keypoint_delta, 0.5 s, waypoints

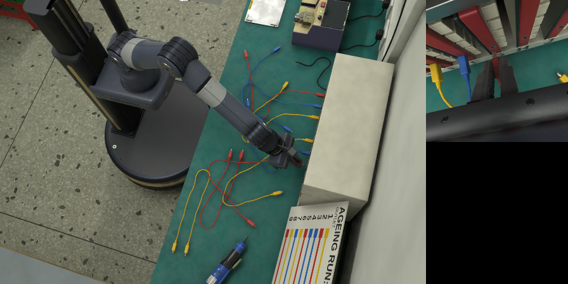R 127 1418 472, 58 80 -18, -30 0 -95, 11. Base. Camera 2248, -11 92 37, 99 11 0

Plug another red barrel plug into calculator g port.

R519500494497499490504499511 B500500500
